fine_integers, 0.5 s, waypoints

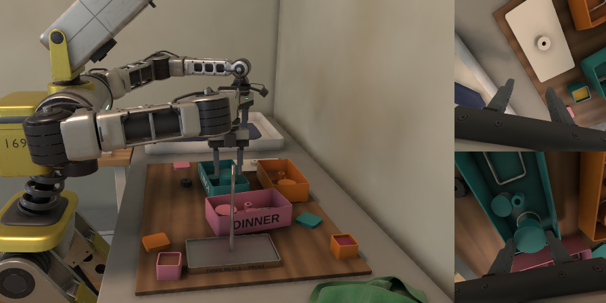R 424 72 882, 0 -14 -99, 100 0 0, 53. L 511 370 924, 0 0 -100, -66 -76 0, 56. Base. Camera 260 -951 1310, 15 93 -34, 99 -15 2
42430,7178,88197,21537,21460,-1478,5341,51071,36979,92397,29430,-10987,25,5627,0,0,0

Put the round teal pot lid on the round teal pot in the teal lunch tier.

42353,7259,84614,21479,21436,-1562,4342,51063,36974,92432,29431,-10987,30,5627,-23,0,-3
